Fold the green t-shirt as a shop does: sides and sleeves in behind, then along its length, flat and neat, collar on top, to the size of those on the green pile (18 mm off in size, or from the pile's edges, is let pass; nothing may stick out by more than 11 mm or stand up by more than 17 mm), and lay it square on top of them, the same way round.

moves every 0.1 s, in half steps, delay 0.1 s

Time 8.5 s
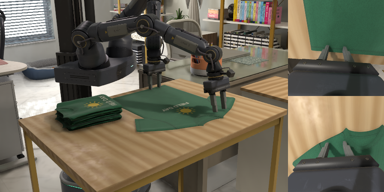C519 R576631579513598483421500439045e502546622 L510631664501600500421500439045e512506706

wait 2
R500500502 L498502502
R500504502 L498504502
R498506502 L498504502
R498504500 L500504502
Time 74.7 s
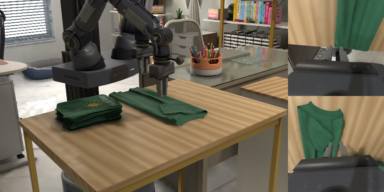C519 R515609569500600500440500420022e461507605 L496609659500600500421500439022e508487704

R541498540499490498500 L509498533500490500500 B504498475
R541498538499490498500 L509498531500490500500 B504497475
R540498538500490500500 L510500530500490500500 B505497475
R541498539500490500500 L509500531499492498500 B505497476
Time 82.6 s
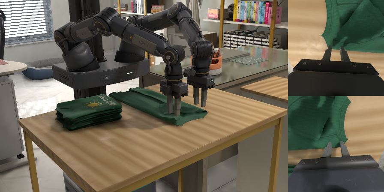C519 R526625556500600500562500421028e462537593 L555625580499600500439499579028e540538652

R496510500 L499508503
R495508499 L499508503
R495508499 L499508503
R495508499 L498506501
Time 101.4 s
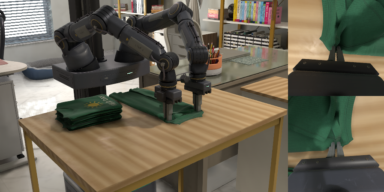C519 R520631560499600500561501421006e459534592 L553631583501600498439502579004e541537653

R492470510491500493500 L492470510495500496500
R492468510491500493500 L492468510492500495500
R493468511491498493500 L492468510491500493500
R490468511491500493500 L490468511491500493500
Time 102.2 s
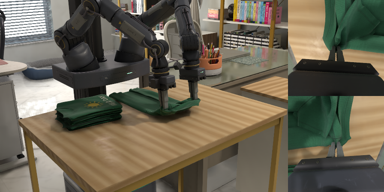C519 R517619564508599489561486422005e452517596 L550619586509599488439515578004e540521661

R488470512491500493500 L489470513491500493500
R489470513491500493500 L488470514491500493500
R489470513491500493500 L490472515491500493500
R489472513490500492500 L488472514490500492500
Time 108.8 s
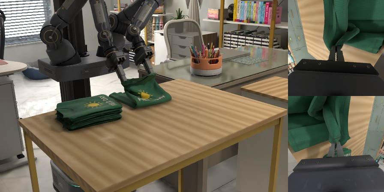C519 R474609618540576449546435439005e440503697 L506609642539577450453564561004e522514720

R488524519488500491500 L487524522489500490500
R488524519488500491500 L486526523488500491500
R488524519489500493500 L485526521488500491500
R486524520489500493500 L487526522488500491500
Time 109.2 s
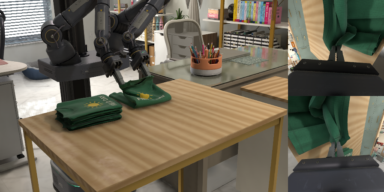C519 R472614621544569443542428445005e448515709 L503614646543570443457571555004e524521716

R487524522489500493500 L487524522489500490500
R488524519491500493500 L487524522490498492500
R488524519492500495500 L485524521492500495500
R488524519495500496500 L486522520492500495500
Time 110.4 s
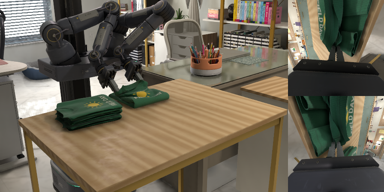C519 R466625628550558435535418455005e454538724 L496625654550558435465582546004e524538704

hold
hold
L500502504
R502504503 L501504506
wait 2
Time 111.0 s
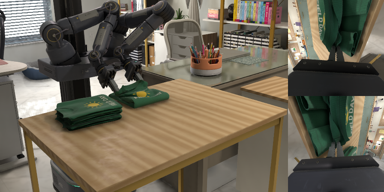C519 R466625629550558435535418454005e454538724 L496625655550558435465582546004e524539704

hold
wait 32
R502500503499500498508 L501502502500500500510
L501502502500500500509
R500502504500500500500
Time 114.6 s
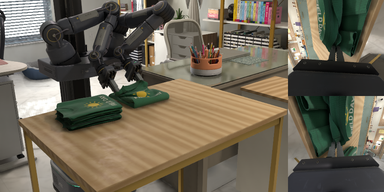C519 R466625629550557435535418455005e454539725 L496625654550558435465581546008e524539704

L500500504
hold
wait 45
L499502503498500501503
hold
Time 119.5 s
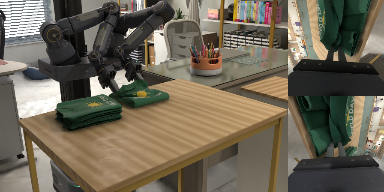C519 R466626629550558435535418454013e454539724 L496625655550558435465582546013e524539704

hold
R499498505 L499500505
R498498508 L498498508500500500497
R496496512 L495496510
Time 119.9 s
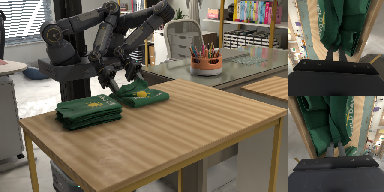C519 R466625629550557435535418454013e454539725 L496625655550558435464582545016e524539704

R492494514 L492494514
R490490518 L490492518500500500496
R488490519 L488490519e495504496
R488488519 L489488516499500498503
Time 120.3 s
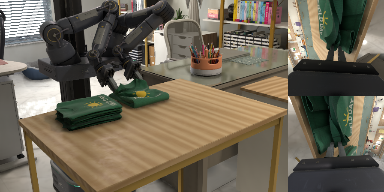C519 R464623632550557435535418454013e452537728 L494623658550558435464582546012e524538704

R490486515 L490486515
R496484512501500502500 L493484511501500502500
R498484508505500504500 L495486508505500504500
R501482506509500507500 L500482504509500507500
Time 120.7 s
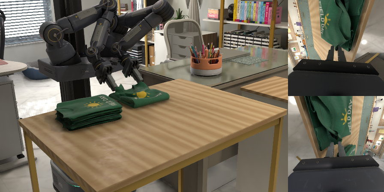C519 R462620634550559436536419453013e449532728 L492620660549559436464581547015e524536705

R499478503513500511500 L502480503513500511500
R499474503514500512500 L501476502516500511500
R501474502514500512500 L499476503516500511500
R502474503517500513500 L499476503516500511500
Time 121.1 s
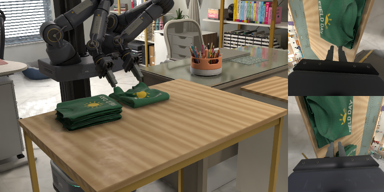C519 R462616634545568442542426447013e446519722 L492616660545568442459574554015e524527710

R501476502517500513500 L502478503515500514500
R501478502516500511500 L501480502515498514500
R502482503514500512505 L501484502515500514504
R504486502517500513500 L503490501515500514500
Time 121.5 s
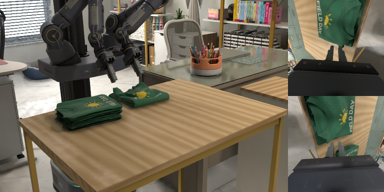C519 R462611634539578450547437438013e437501710 L492611660539578451452563561015e523517719

R506490499519500512509 L506492499515500514507e501488518
R509494492518500510500 L508496493515500514500
R513494487518500510500 L510496489515502514500
R517494485519500512500 L514496485516502516500
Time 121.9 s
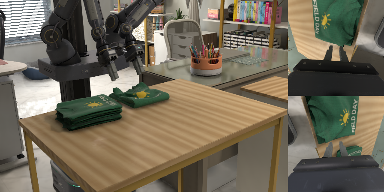C519 R464609632531587463553452430022e424488687 L494609658529587461446548569022e522511726

R519494481519500512500 L515496482515500517500
R522496478519498512500 L517496478515500517500
R523496477518498510500 L517498478515500517500
R523496479518500510500 L516498481515502514500
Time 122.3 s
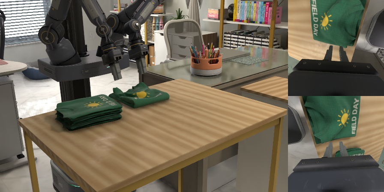C519 R468608627524593473557464426022e416487669 L497608653519593470442536573022e523511728

R522498482518500510500 L516500484515502514500
R519500484518500510500 L514500485514500515500
R517504485517500509500 L514502485513500513500
R514508489514498508500 L512506486511500510500
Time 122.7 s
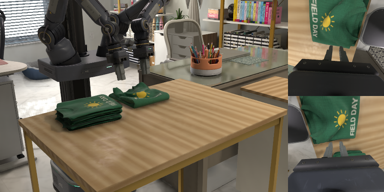C519 R472607622517598487559480422022e412493652 L500608649508598481439520577022e526517726

R514512489511498507500 L511510487510502508500
R515516491511500507500 L509516488510502508500
R514520492511500507500 L509520488510500508500
R513524490511498507500 L510522489510500508500
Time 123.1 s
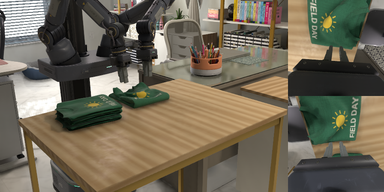C519 R475610619511599496560490421022e414499645 L502611645502599488438510578022e528522722

R513526490509498507500 L510524489508500509500
R510524494508500505500 L508522493507500508500
R508520498508500505500 L507520496506500506500e503540470
R505516497 L502514496
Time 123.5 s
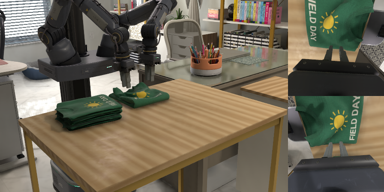C519 R477615617507600503561498421022e418505641 L504616643496600494438502579022e529528718

R503512498504500502500 L503512498502500503500
hold
R501502502
hold
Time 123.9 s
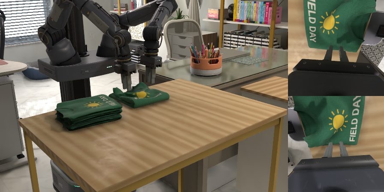C519 R478617617506600505561500421022e419507639 L504617642494600495438500579022e530530717

hold
R496500509498500501495 L497500507500500500495
R493500516498500501490 L493500511500500500490
R488500523 L488502519
R483500529500500500493 L486502523501500497487
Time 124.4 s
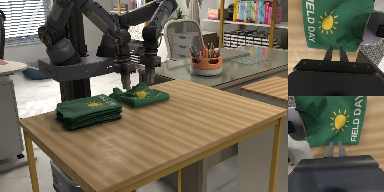C519 R477617619506600504561500421012e418506641 L503617644494600496438500579022e529529718

R478502534 L483502526
R478502537498500501500 L480502528500502500496
R478502537 L480506528
R481502535 L483506526502500499500
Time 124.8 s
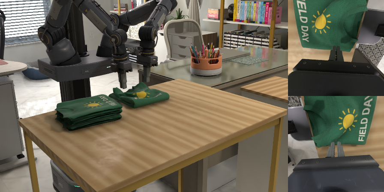C519 R472617625505600503561499421008e417503642 L499617648495600496439500579002e529527720

R482504527 L486506523
R484504524499500503503 L485506521
R487504524499500503503 L486506520e500514488
R490506522498500501503 L490508518
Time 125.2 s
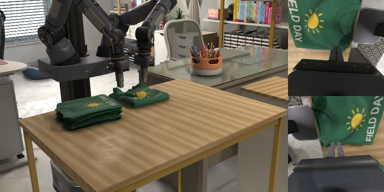C519 R469618630504600503561500421008e416500645 L496619652496600497439500579002e529526720

R490510518500500500503 L490514515
R492514514500500500495 L491518512
R494518513 L491520512
R494520513 L493520511
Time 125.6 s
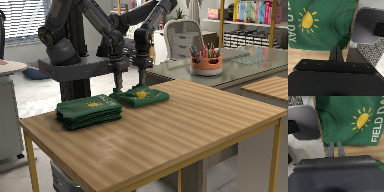C519 R467620633504600503561500421010e417500646 L494622655496600497439500579002e529527721

R494520513 L495520510
R493520511 L496516509
R493518509 L496514509
R492518507 L495514510
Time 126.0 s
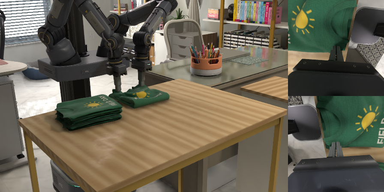C519 R466624635504600503561500421002e418501646 L493625656496600497439500579002e530528720

R492516507 L496512509
R491516508 L499510510
R491512508 L499508510
R491508508 L497508511
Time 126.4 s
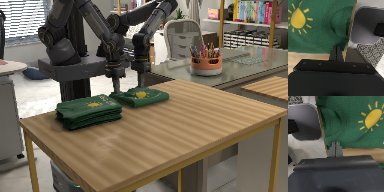C519 R464627635504600503561500421002e420502646 L492627658496600497439500579002e530529720

R491506508 L496508509
R491506508 L495506510
R492506507 L496504512
R492504507 L497504511
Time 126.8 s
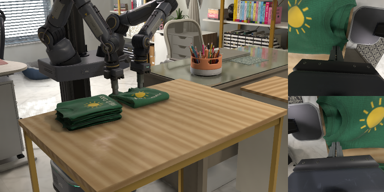C519 R462629636504600503561500421002e420502646 L491629659496600497439500579002e530529720

R491504508 L497504511
R491502505 L496504509
R493502504 L496502509
R496502505
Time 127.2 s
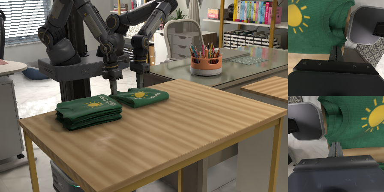C519 R460629637504600503561500421002e419502646 L491629661496600497439500579002e530529720

hold
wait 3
L500502504
R499502503 L500504504
R499504503
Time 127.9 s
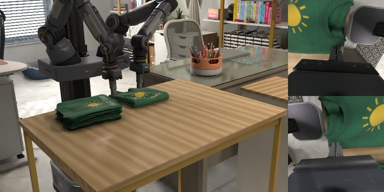C519 R460629637504600503561500421002e419502646 L490629661496600497439500579002e530528720

L499504503
R500504504 L499504503
R500504504 L499506503
hold
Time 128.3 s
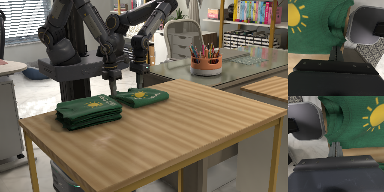C519 R460630637504600503561500421002e420502646 L490630661496600497439500579002e530529720

R501504502 L501504502
L501504502
hold
hold
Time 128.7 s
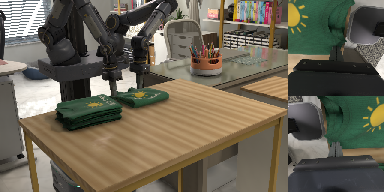C519 R460630637504600503561500421002e420503646 L490631661496600497439500579002e530529720

L500502504
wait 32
R500498504 L499498503
R500492504 L499492503
R500484504 L501484502
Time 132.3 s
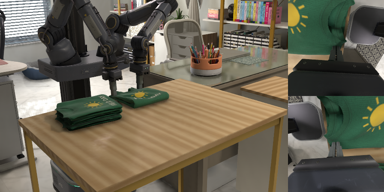C519 R460629637504600503561500421002e420502646 L490630661496600497439500579002e530529720

R499480503 L501480502
R501474502 L501476502
R501472502 L501474502
R503472501 L501476502
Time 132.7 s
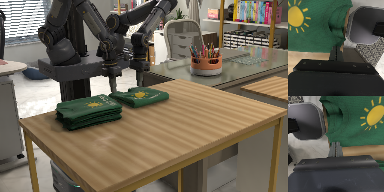C519 R460624637504600503561500421002e416499647 L490625661496600497439500579002e529526722

R503476501500500500508 L504478500500500500509
R509482495 L508482493
R512484486498500501516 L515484486500500500517
R525486468 L527488472
